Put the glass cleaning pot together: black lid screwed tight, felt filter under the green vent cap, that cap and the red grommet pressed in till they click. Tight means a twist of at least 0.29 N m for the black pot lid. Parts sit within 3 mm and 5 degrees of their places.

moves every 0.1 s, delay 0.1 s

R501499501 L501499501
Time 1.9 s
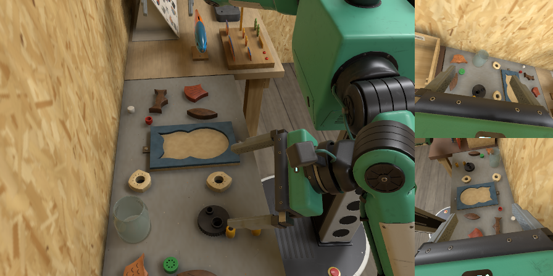C546 R472610470504567426401495489110e506634569 L507613330422558524507469595110e589660290

Re503492506
Re509477516
Re513470521
Re512469517
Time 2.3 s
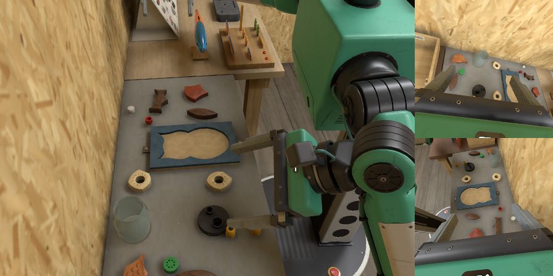C546 R472610470504568426401495489110e509626574 L507613330423558524507469595110e589659290

Re512469515
Re513469515
R501500502e512470513
Re511472510 Le499499499
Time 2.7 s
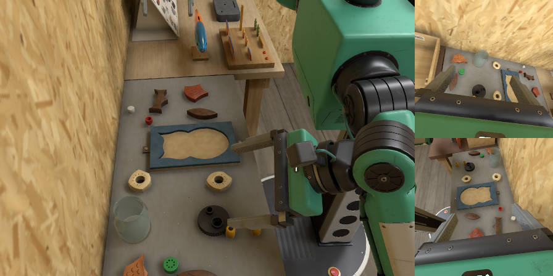C546 R472611470505568426401495489110e515613580 L507613330423558524507469595110e589660290

Re511472508
R501499501e510473506
Re510474505
R501498501e509474503
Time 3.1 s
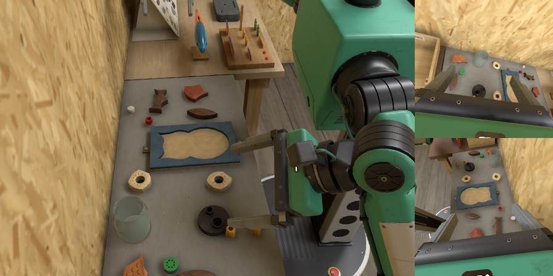C546 R472611470505567426401495489110e519601583 L507613330423558524507469595110e589660290

R501498502e510474503
R501499502500501501500e510473501
Re510473500
Re508475498
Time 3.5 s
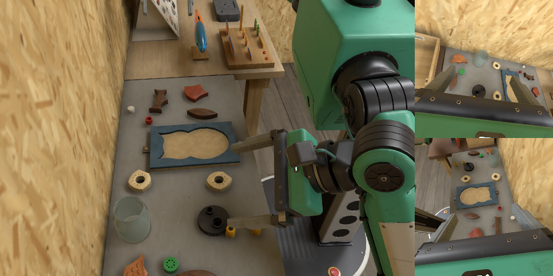C546 R472610470504567426401494490110e524589584 L507613330422558524507469595110e589660290

Re508474497
Re508473496
R501499501e509472495
Re509473494
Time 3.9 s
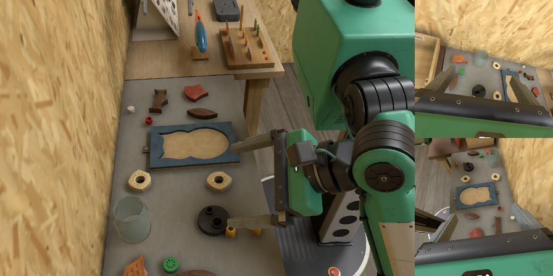C546 R472611470504567426401495490110e528578582 L507613330423558524507469595110e589660290

R501498501e508473492
Re506481494
R501499501
hold
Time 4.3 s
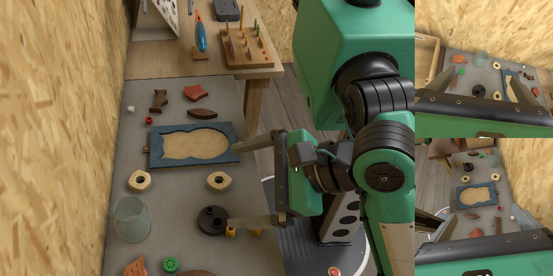C546 R472610470504567426401495490110e531570580 L507613330423558524507469595110e589660289

hold
R501503493499501500500 L500508505498500496500
R501508482498503501496 L499519510496501491486
R500516467496506501500e484495487 L496533518494501484500
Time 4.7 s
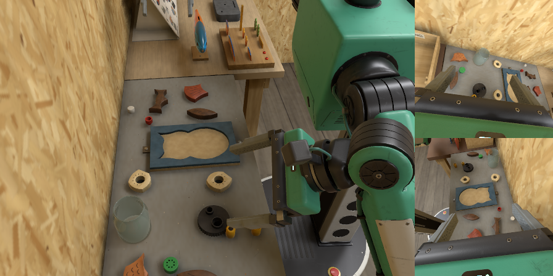C546 R472612466502566425401494492106e529570579 L507617333427564523505472596100e589657288

R499522454494508501500e477492480 L494545524491501477500
R499526448492509501500e471492473 L494552528490502474500
R499526447492509501500e469492469 L495553528490502473500
R500522452492508501500e470492467 L497547526491502476500
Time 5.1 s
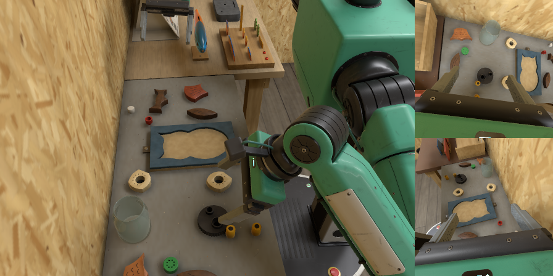C546 R471623445492559419400493505106e518566568 L504638344455588514500484599096e587633280

R500519459493507501500 L497539522492502479500
R500518462493507501500 L498536521494502481500
R501520458493507501500 L497539520494502481500e448406513
R500522454492507501500 L497542520494502481500e434419525
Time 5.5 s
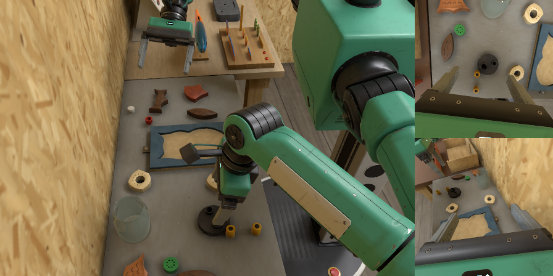C546 R471631426484550415401494516106e506563553 L503656352485599504500496600096e571593279

R499524450492508500500 L497544516496501486500e439451525
R499526447491509500500 L498544511498501492500e453481518
R501525444491508501500 L500536505e470497511
R501525445491508501500 L501524502500500499500e482503505
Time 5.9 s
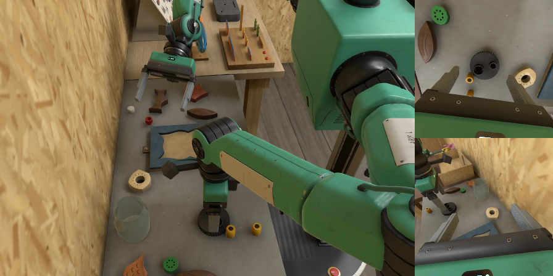C546 R470642404474540412404497528106e493564527 L502674357500600500501500600096e550580288

R499525448491507501500 L501511501e492504501
R496525452493505501500 Le497502500
R492524459496503501500
R490523464 L501499502
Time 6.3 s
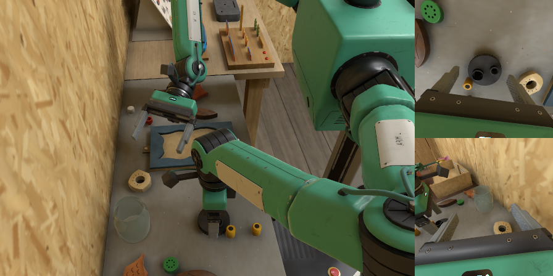C546 R467654383466532411406500535106e484576504 L502677357500600500501500600096e548581288

R491518473499501500500
R494512482
R497505492
R500501498
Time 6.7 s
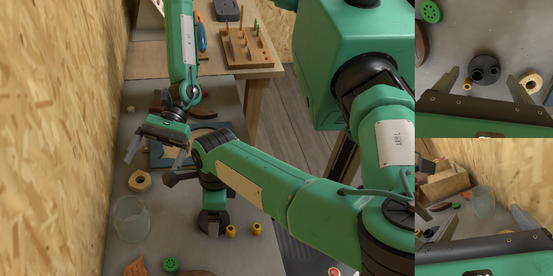C546 R464660374466531411407500536106e482584496 L502678357500600500501500600096e548581288

hold
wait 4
R501498502 L502498501
hold
hold
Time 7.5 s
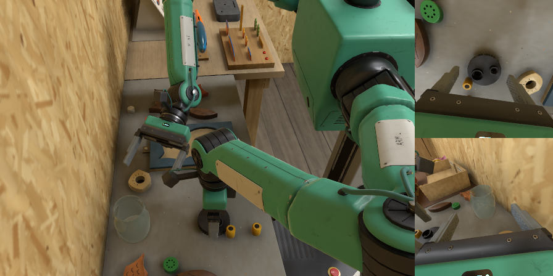C546 R464660374466531411407500536106e482584496 L502677357500600500501500600096e549581288

hold
L501504502
L501509502
L501513501
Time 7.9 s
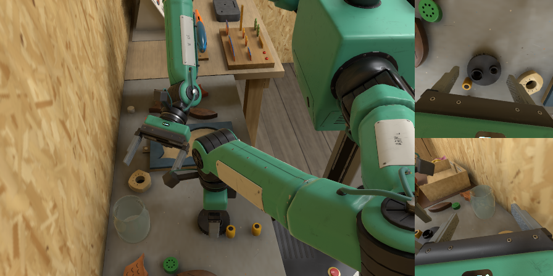C546 R464660374466531411407500536106e482584496 L502679357500600500501500600096e547581288

L501515501500500501500
L501513501
L501508501
hold
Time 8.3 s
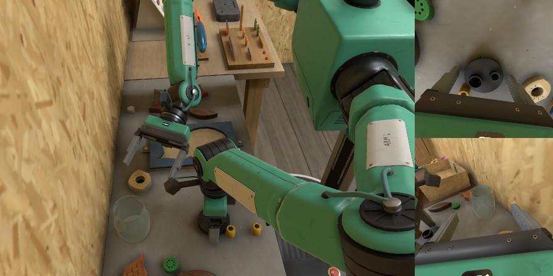C546 R464660374466531411407500536106e482584496 L502685357500600500501500600096e544583289

hold
L501499501500500500460
L501499501500500500460
L501499501500500500460
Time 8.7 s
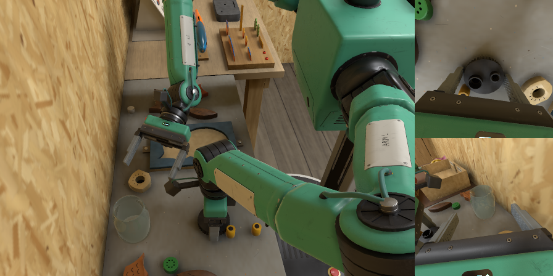C546 R464660374466531411407500536106e482584496 L503685357500600500501500600074e544583289

L501499501500500500490
L501499501500500500490
L501499501500500500490
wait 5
R498503493 L501491501
R495509484 L501482501500499500500
R492518475 L500471501500493500500
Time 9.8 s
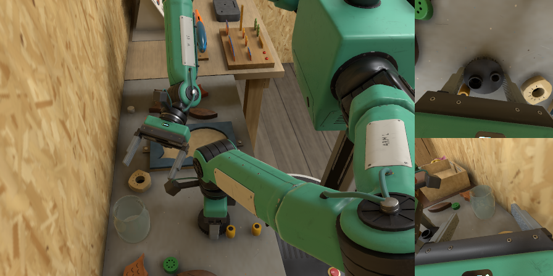C546 R463661372466531411407500536106e481586493 L502683357500600500500500600074e546582288

R490524471 L499464501500486500500
R493522477 L497464501500473500500
R496515486 L495468501500462500500
R498507495 L493471501500456500500e505490502
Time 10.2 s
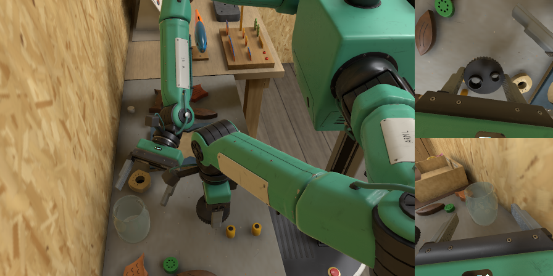C546 R459670361466531411407500536106e480597484 L501669357500600500470500596074e552577288

L491472501501454500500e503490503
R501499501 L489476501501455500500e500487505
L487481501500459500500e495485508
L488488500500468500500
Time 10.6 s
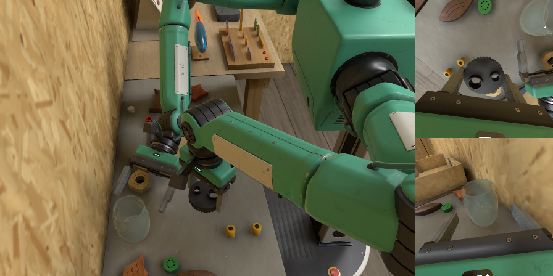C546 R459672360466531411407500536106e480598483 L496658357500600500418500557074e553571290

L491493500500479500500
L496496501500490500500
hold
L501499501
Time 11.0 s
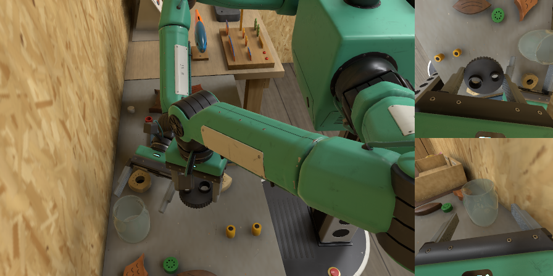C546 R459672360466531411407500536106e480598483 L493656357500600500405500533074e551569292

hold
R500499500
R499499495
R498500489
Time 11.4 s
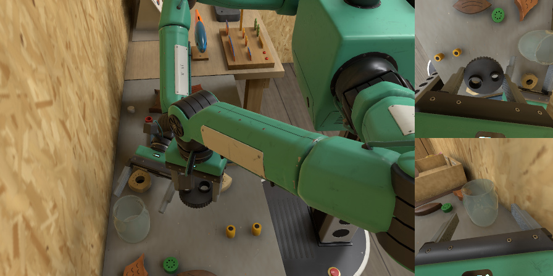C546 R459672359466531411407500536106e480598483 L493656357500600500406500533074e551569292

R496501482
R495502478500499501500
R496501480e502515486
R497500486500500500500e501514492
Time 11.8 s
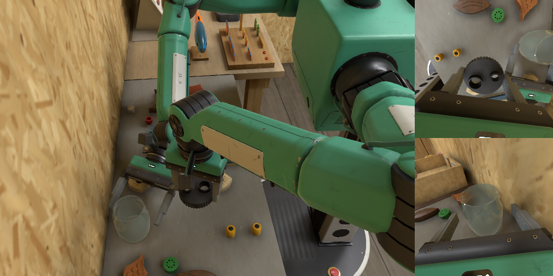C546 R456673351466531411406499535106e481602476 L493656357500600500406500533074e551569292

R499500494
R500499499
hold
R501499501500500500460
R501499501500500500460
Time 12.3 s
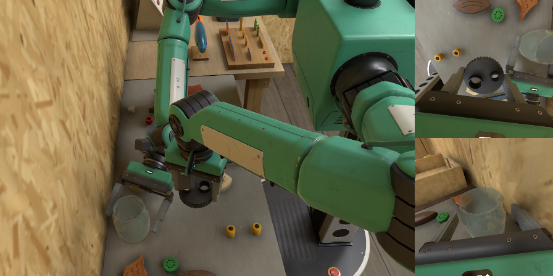C546 R456673349466531411407500536106e481604475 L493656357500600500406500533074e551569292

R501498501500500500460
R501498501500500500460
R501498501500500500490
R501498501499500500490
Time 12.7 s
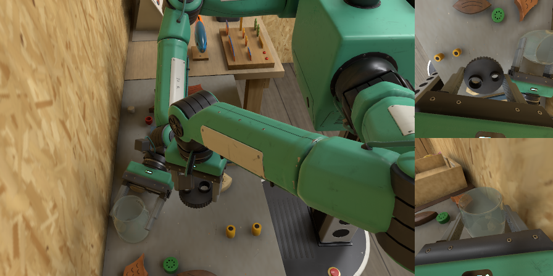C546 R456673349466531411407500536077e481604475 L493656357500600500406500533074e551569292

R501498501499500500490
hold
R501499501500500501500
hold
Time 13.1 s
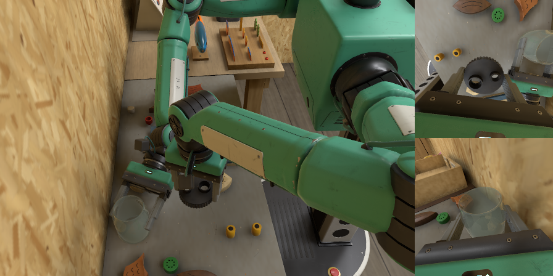C546 R456673349466531411407500536077e481605475 L493656357500600500406500533074e551569292

hold
R505496502
R510494504
R517494507
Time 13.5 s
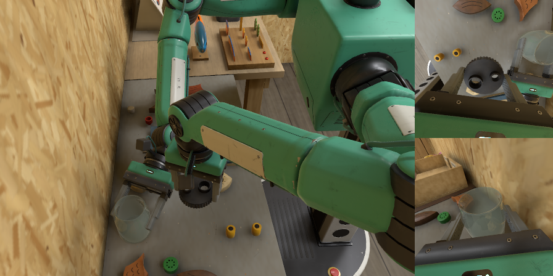C546 R457673349466531411407500536077e481603475 L493656357500600500406500533074e551569292

R524496509e499496505
R527498508e498503506
R525500507
R518502506
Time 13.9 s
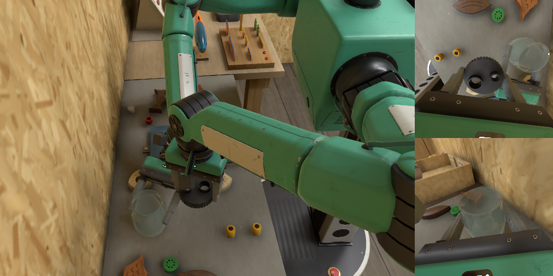C546 R468672352466531411407500536077e481601478 L493656357500600500406500533074e551569292

R510503504
R504502502
hold
hold
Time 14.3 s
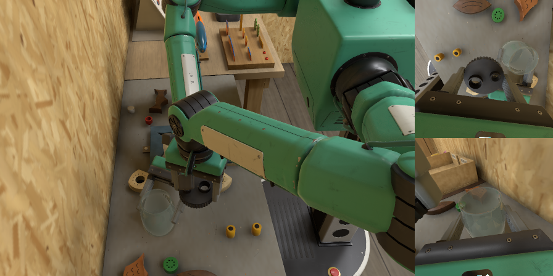C546 R470673353466531411407500536077e481602478 L493656357500600500406500533074e551569292

L496499501500494501500
L489500501500488501500
L479501501500479500500
L471502500500472500500e477491514
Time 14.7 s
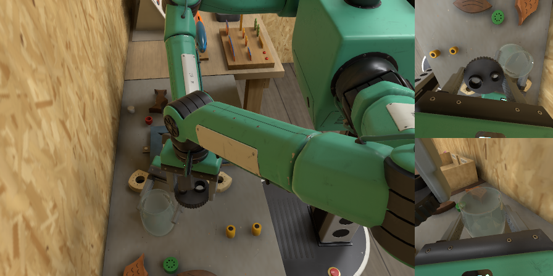C546 R470673353466531411407500536077e481602478 L488657357500600500401500516074e548567295

L466503500500467500500e474492516
L467503501501466501500e474493518
L472504501500472501500e478495515
L479506500500479501500
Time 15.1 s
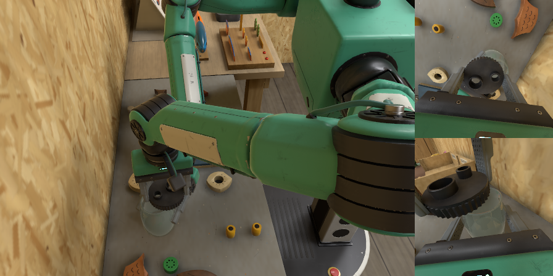C546 R470673353466531411407500536077e481602478 L474659357500600500405500469074e538563301

L488508500500488501500
L497509501
L500508501500499500500
L501507501
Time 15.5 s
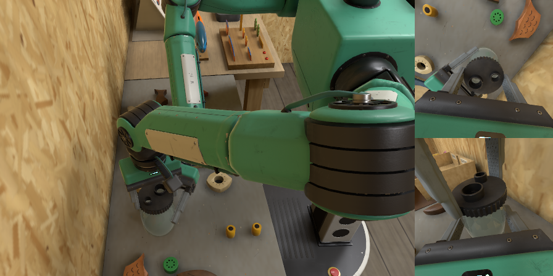C546 R470673353466531411407500536077e481602478 L470663357500600500409500459074e534564304

L501506501
L501506500
hold
hold
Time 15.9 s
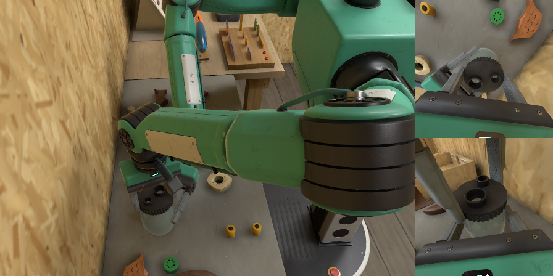C546 R470673353466531411407500536077e481602478 L470664357499600500409499459074e533564304

hold
hold
L502503501499525499500
L502503501499549499500e497513494
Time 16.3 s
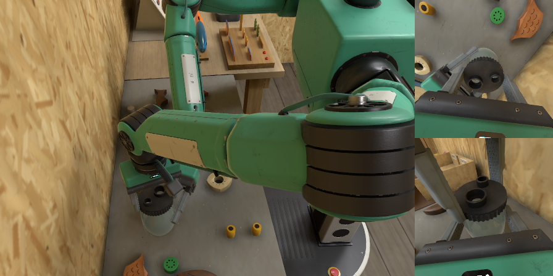C546 R470673353466531411407500536077e481602478 L470664357499600500404500471074e533565303

L501503500499559500500
L500502500499560501500e498514493
L500501501498560502500
L500501501499560502500e499513494
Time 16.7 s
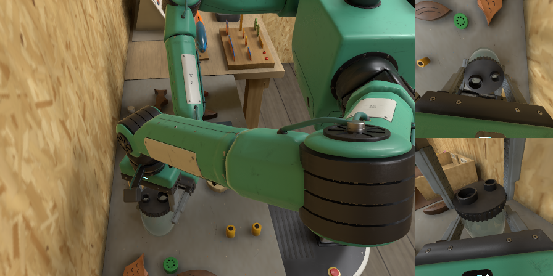C546 R470673353466531411407500536077e481602477 L470665356501600500416501555074e533570300

L500501502499561501500
L500501501500561501500e499513495
L501501502500560501500
L501501501500560501500
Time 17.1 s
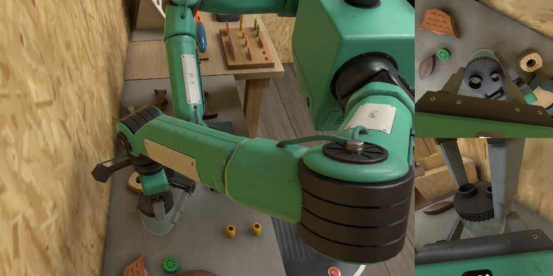C546 R470673353466531411407500536077e481602478 L470665356501600500490500599074e533574298

L501501502499561501500e499501500
L501501502499561501500
L501501501499560501500
L501501501500560500500
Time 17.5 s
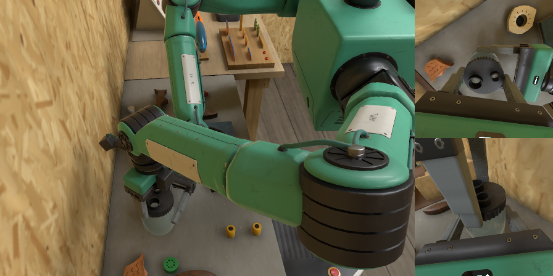C546 R470673353466531411407500536077e481602478 L470665356500600500571500571074e534575297

L500501501499561500500e497497503
L500501501499561500500
L501501501499560501500
R502499501 L501501501499560501500e498501501
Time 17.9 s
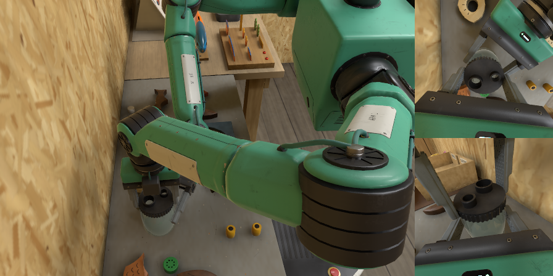C546 R470673353466531411407500536077e481602478 L470665357500600500599500490074e534575297

L501501501499561501500
L500501501499561501500
L500501501499560500500
L500501501499560501500e497496504
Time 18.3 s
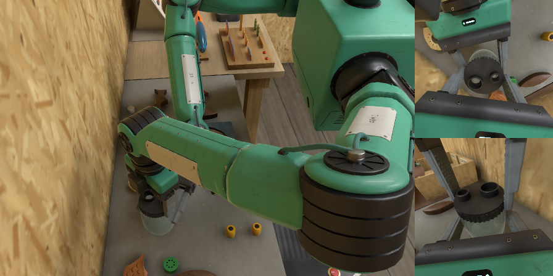C546 R470673353466531411407500536077e481602478 L470665356501600500555500416074e533576297

L500501501499560501500
L501501501499559501500
L501501501499549501500
L501501501499537500514
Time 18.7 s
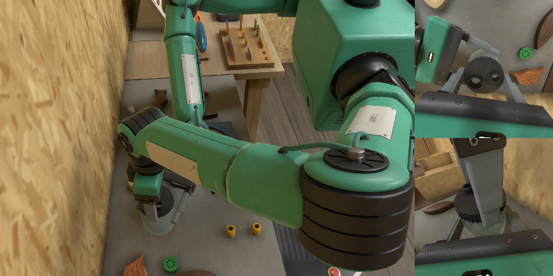C546 R470673353466531411407500536077e481602478 L471665356500600500476500403074e534575297

L500501501499521500513
L500500501500504501500
L501498501500479501500
L502498501500457500500e498495503
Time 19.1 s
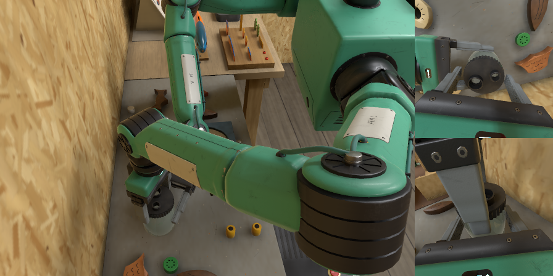C546 R470673353466531411407500536077e481602478 L470666356500600500471500404087e534575297

L501498502500446500500
L501498501501444500500
L501498501501444501500e499493504
L501499500500444501500
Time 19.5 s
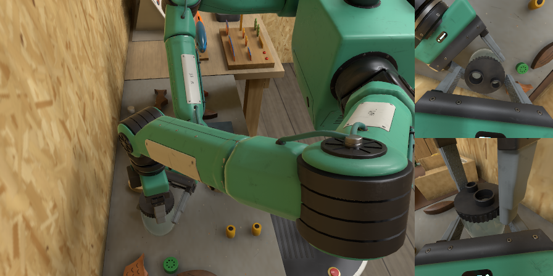C546 R470673353466531411407500536077e481602478 L470666357500600500550500414087e533572299

L501499501500445500500
L501499501501445500500e497492507
L500499501501445501500
L501499501501444501500
